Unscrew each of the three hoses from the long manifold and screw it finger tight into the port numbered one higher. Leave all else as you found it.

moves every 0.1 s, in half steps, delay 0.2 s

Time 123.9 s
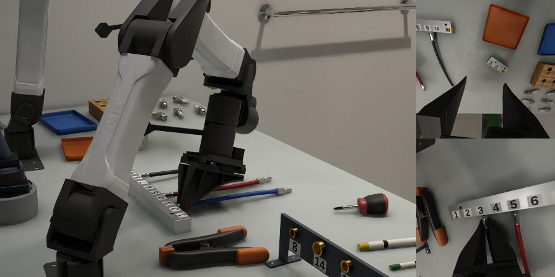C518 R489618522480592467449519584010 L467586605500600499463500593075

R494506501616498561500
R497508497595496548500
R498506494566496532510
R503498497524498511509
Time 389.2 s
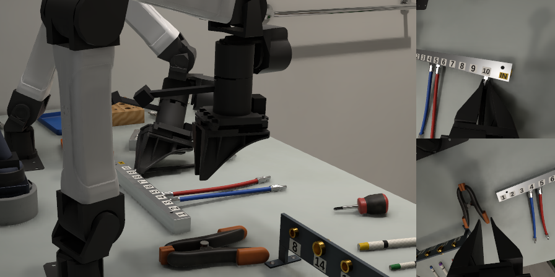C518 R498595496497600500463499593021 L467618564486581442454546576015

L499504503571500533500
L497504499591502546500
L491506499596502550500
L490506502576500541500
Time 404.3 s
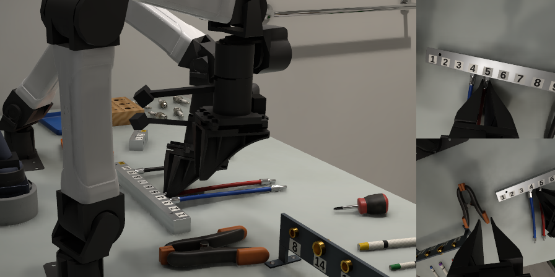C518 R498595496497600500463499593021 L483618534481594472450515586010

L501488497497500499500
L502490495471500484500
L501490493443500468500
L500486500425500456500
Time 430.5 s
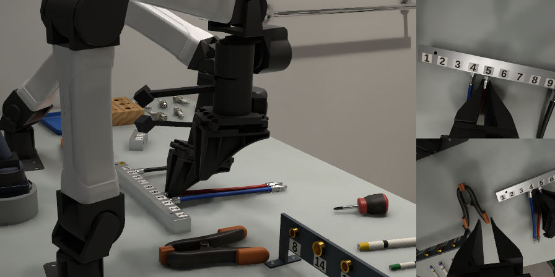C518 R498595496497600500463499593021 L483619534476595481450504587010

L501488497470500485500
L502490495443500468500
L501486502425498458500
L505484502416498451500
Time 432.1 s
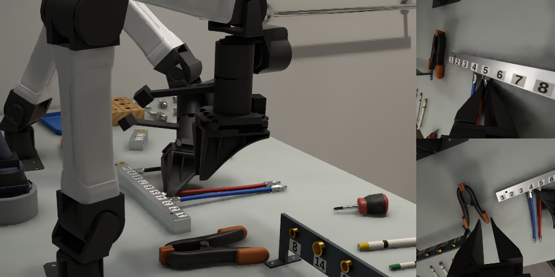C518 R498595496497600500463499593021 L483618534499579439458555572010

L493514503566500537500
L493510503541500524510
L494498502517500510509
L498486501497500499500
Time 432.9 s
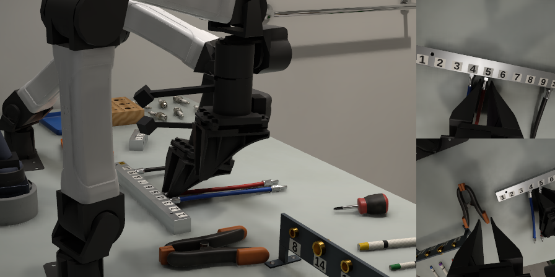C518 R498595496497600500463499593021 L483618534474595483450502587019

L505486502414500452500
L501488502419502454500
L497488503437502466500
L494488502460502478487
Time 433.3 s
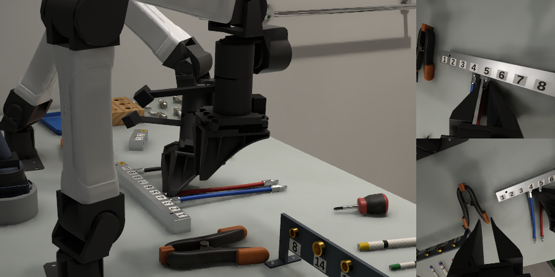C518 R498595496497600500463499593021 L484617534498581441456552573019

L496488502479500487500
L497490503491500493500
hold
hold
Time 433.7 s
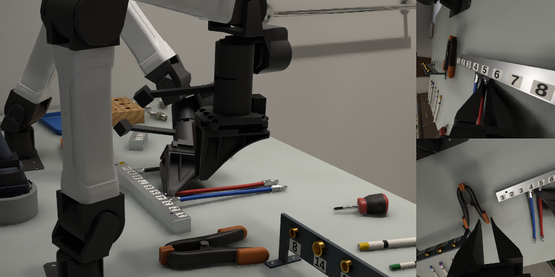C518 R498595496497600500463499593021 L484617534509561421466576555010

hold
L496502500503500501500
L495514498511500506500
L495516498534500518500
L494518501560500533500
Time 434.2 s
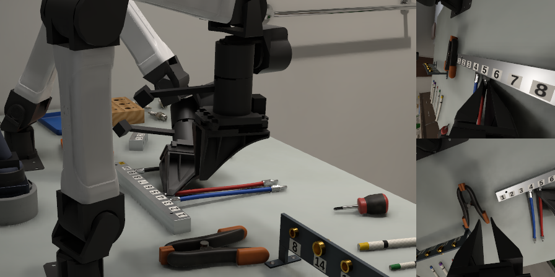C518 R498595496497600500463499593021 L483617534509561421467577555010

L492518501580500544500
L490518502589500549500
L489516505589500549500
L489514505584500549500
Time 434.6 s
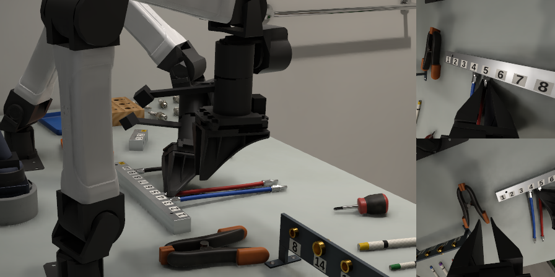C518 R498595496497600500463499593021 L483618534497583444456549575010

L489512505566500537500
L489510505543500525510
L494498502518498512509
L500488500498498501500
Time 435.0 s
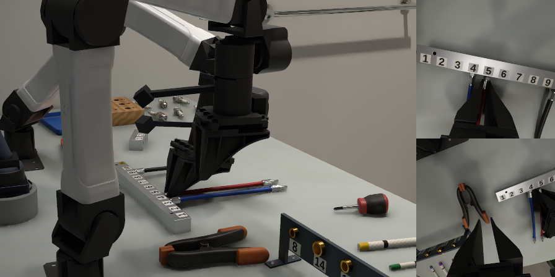C518 R498595496497600500463499593021 L483618534475596484450502587014

L503488497470500485500
L503490497443500470500
L501488502425500456500
L505484502415498449500
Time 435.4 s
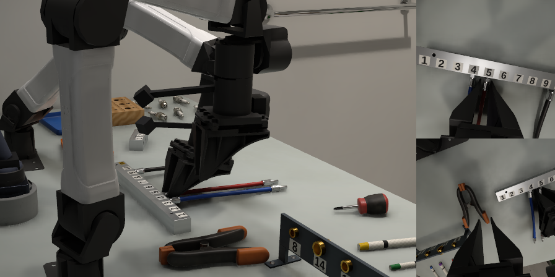C518 R498595496497600500463499593021 L482618534476595479450506586019

L505484502413500450500
L502486504417500455500
L497488503437502466500
L494490502463502479487
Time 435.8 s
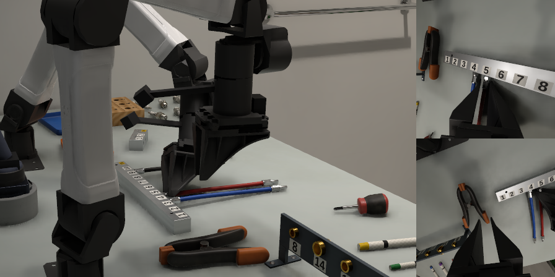C518 R498595496497600500463499593021 L484617534501577436458558570019

L498500501485502491500
L496512500505500502500
L496516500530500515500
L494518501558500529500
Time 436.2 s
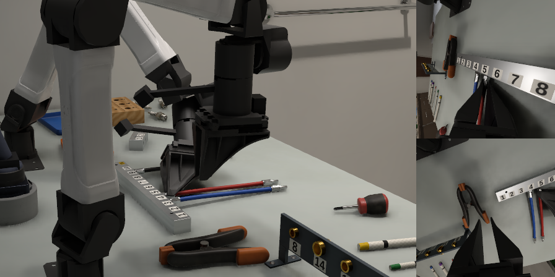C518 R498595496497600500463499593021 L484617534508562422466575556010

L492518501579500542500
L490516502589500549500
L491514504589500549500
L491514504586500548500
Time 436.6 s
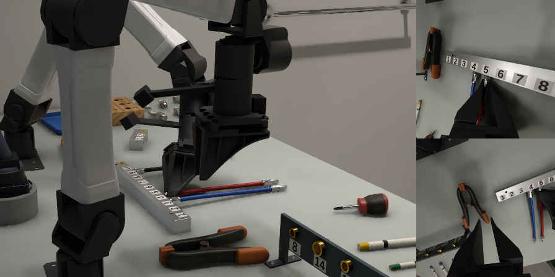C518 R498595496497600500463499593021 L484618534497583444456549575010

L491512504566500537500
L493510503543500525510
L494498502517500510509
L498488501496500500500
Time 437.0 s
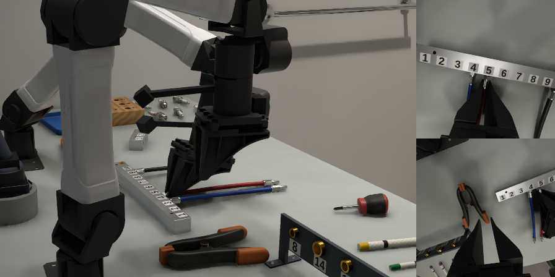C518 R498595496497600500463499593021 L483618534475595484450501587011

L500490496470500485500
L498490494443500468500
L500486500425498456500
L505484502416498451500
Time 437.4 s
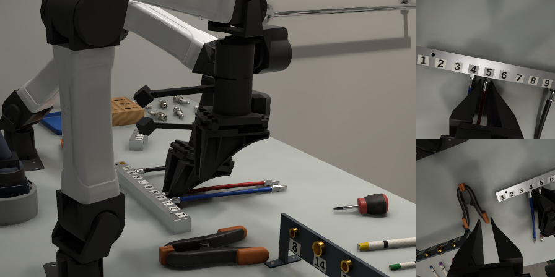C518 R498595496497600500463499593021 L482619534476595479450507587019

L505486502414498452500
L499488503420500456500
L495488504437502466500
L497490503462502477487
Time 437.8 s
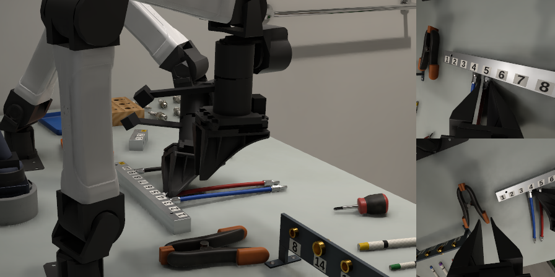C518 R498595496497600500463499593021 L484618534501577436458558570019

L499500503484502489500
L498512501507500501500
L498516501533500516500
L496518502561500530500
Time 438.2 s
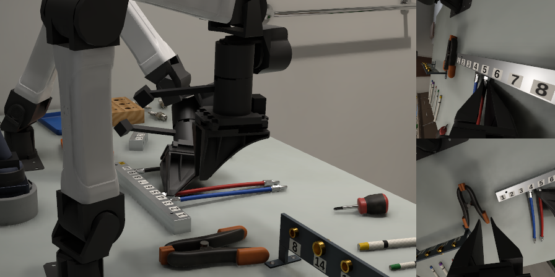C518 R498595496497600500463499593021 L484617534508561422466576556010

L494518502579500542500
L493516503588500547500
L493516503589500549500
L493514503585500546500
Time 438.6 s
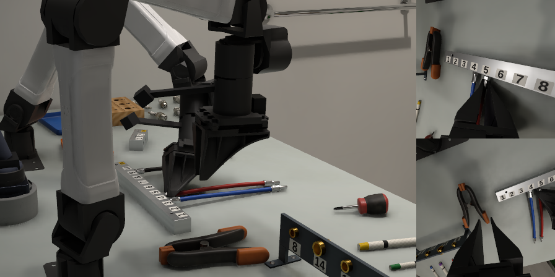C518 R498595496497600500463499593021 L484618534496583444456549575010

L493512503565500535500
L493508503543500523510
L496498502517500510509
L498486501496500500500
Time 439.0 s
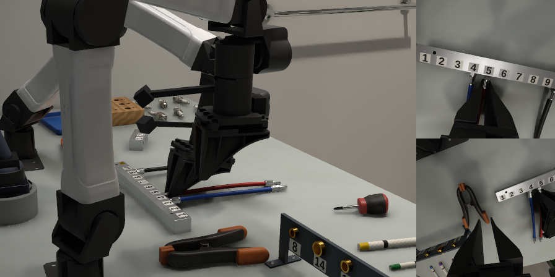C518 R498595496497600500463499593021 L483618534475595484450501587010

L498490496470500485500
L498490496443500470500
L501486502425498456500
L507482501415498449500
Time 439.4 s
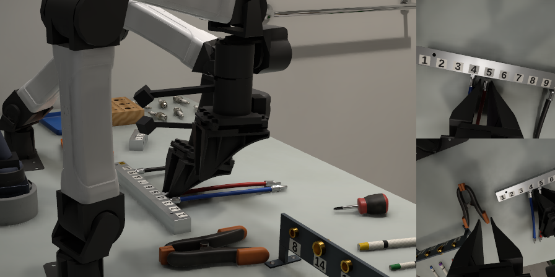C518 R498595496497600500463499593021 L482618534476595479450506586019

L507484501413500450500
L501488502417502455500
L497490503438502468500
L495490504460502478487
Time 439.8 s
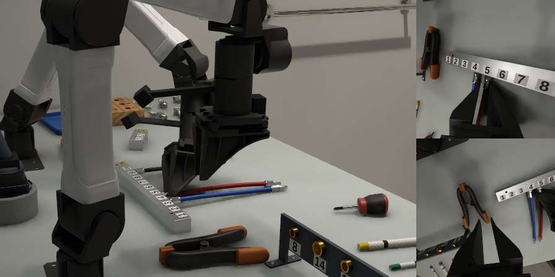C518 R498595496497600500463499593021 L484617534501577436458558570019

hold
hold
hold
hold
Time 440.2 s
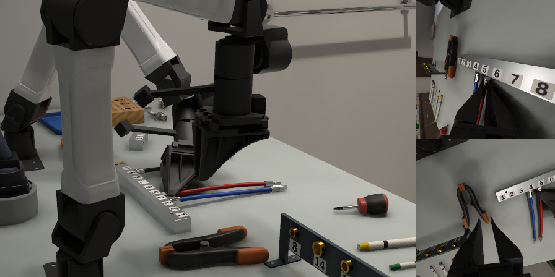C518 R498595496497600500463499593021 L484617534509561421467577555010

hold
L496502500502500499500
L495514498511500504500
L496518500536498517500
L492518501562498532500
L490518502582500543500
L490518502588500547500
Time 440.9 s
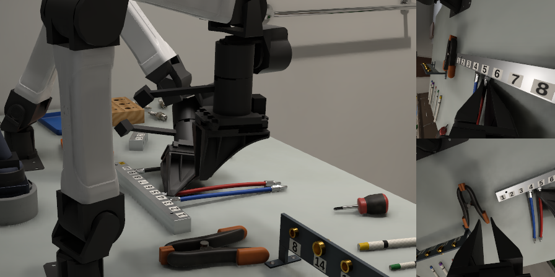C518 R498595496497600500463499593021 L484617534507564424465573558010

L490516502589500551500
L488514503584500549500
L488512503567500539500
L488508503543500525510
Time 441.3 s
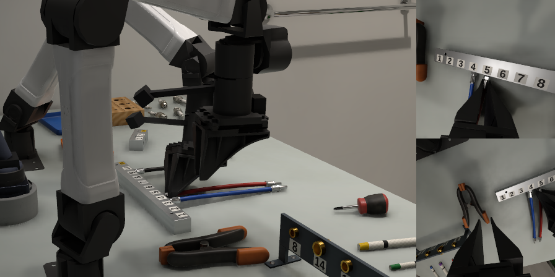C518 R498595496497600500463499593021 L484618534488591461452529583010

L492496501518500512509
L497486499496500502500
L502490495470500485500
L502492495443500470500
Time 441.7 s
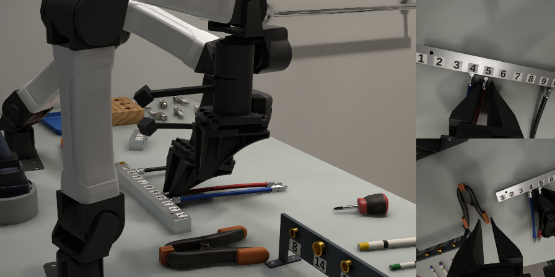C518 R498595496497600500463499593021 L482618535473595487450497587019

L503488501425498456500
L506484504416498451500
L505484502413498450500
L501488502419500454500
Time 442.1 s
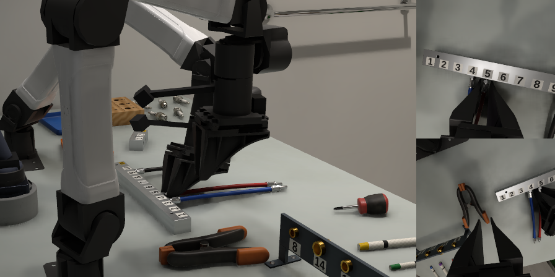C518 R498595496497600500463499593021 L483618534485592464451525584019

L496490502437502466500
L495490504460502478487
L496502502485502491500
L496512500504502500500
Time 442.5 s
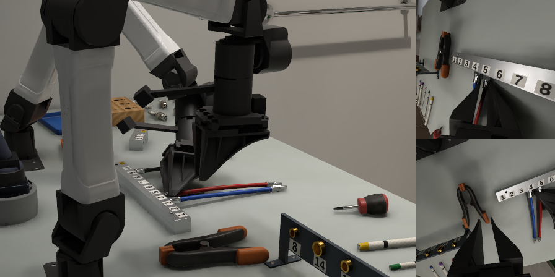C518 R498595496497600500463499593021 L484617534507567426463571560019

L496516502532500514500
L494518501558500529500
L492516501579500542500
L489516500588500547500
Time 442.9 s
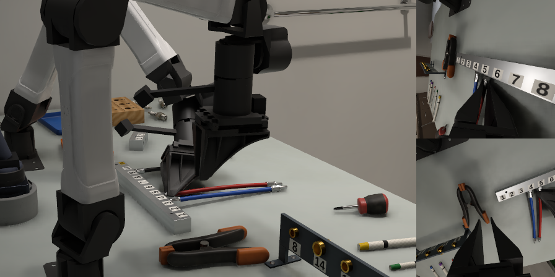C518 R498595496497600500463499593021 L484617534507565424465573559010

L489514500589500551500
L489512500584500549500
L490510502564500538500
L491508499541500524510
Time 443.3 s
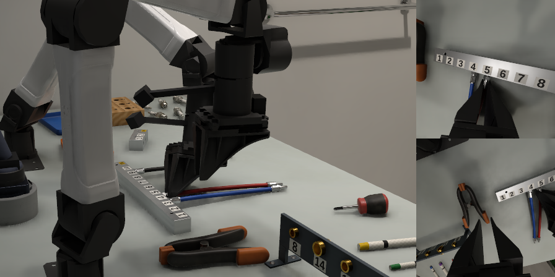C518 R498595496497600500463499593021 L484618534488591461452529583010

L493496499516500511509
L497486497496500500500
L500486496470500485500
L500488496443500470500
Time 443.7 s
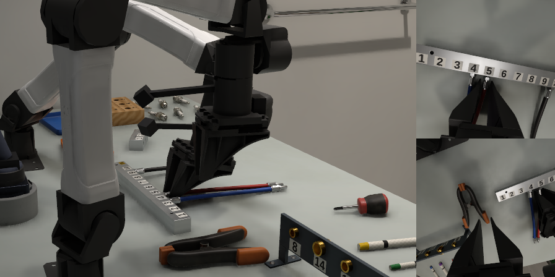C518 R498595496497600500463499593021 L483618535473595487450497587019

L501484502425498458500
L505484502415498449500
L505486502413498450500
L502488504419500454500
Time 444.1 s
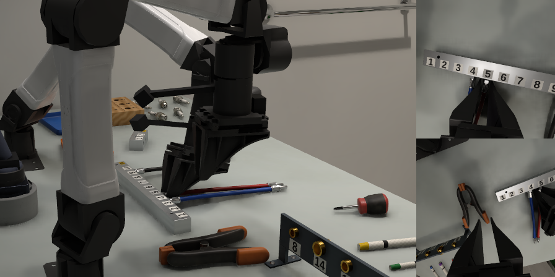C518 R498595496497600500463499593021 L483618534484592463451525584019

L498490505440502467500
L496490506463502479487
L497500503485502491500
L496510502504500500500
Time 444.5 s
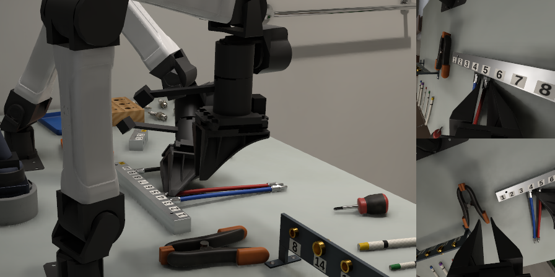C518 R498595496497600500463499593021 L484617534507567426463571560019

L494514502532500514500
L493516503558500529500
L493516503581500541500
L491516504589500549500
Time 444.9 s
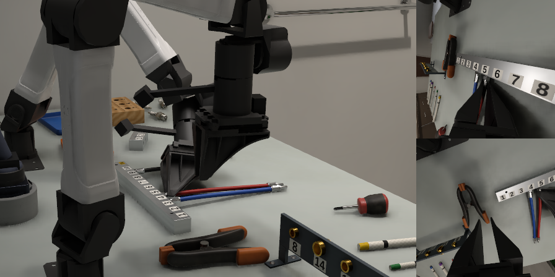C518 R498595496497600500463499593021 L484617534507564424465573559010

L492514506591500550500
L492512506586500548500
L492512506566500537500
L493508503541500524510
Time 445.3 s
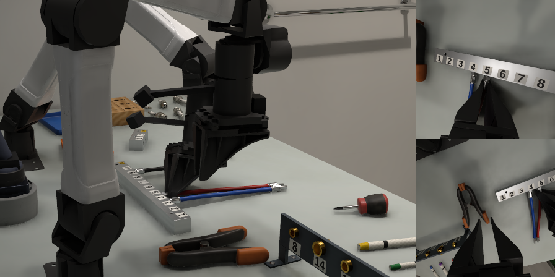C518 R498595496497600500463499593021 L483618534487591461452529583010

L496496502517500510509
L500486500497500499500
L501490497471500484500
L500492496443500470500
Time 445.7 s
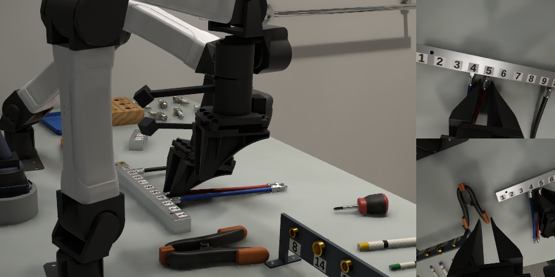C518 R498595496497600500463499593021 L483618535473595487450497587019

L498488501424498459500
L503484503416498451500
L505484502413500450500
L501486502419500454500
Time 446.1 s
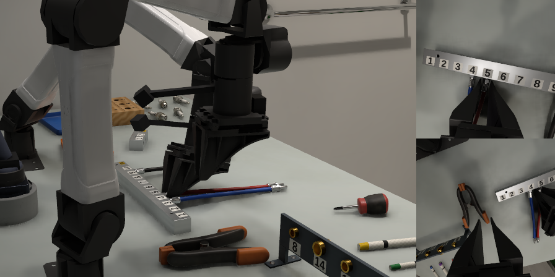C518 R498595496497600500463499593021 L483618534485592463451525583019

L497488503439502465500
L494488502460502478487
hold
L496490502491500493500
